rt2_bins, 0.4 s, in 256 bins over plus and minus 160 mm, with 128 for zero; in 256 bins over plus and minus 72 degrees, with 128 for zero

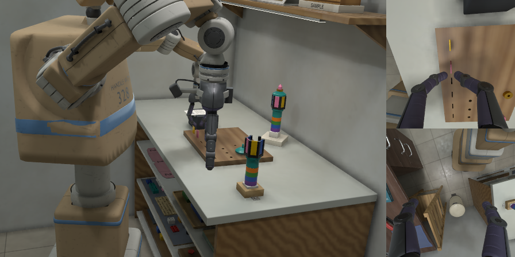R 312 -264 354, 0 0 -100, 0 100 0, 126, tips 0 -74 146, 0 74 147. L 306 675 87, 0 0 -100, 95 30 0, 12, tips 0 15 145, 0 -14 146. Base. Camera 269 -1119 701, 1 94 -34, 100 1 5

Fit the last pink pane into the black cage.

0 128 128 128 128 128 128 0 128 128 128 128 128 128 129 129 109 128 128 128 231 128 128 128 128 128 128 128 128 128
